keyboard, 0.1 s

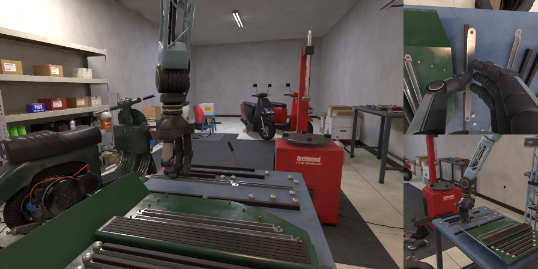R -89 246 710, -1 100 1, 27 0 96, 1, tips 0 -10 173, 30 9 175, 0 15 178, -30 9 175. Camera 1142, 0 18 98, 100 2 0

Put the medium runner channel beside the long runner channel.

> d12 r1 s18 x1
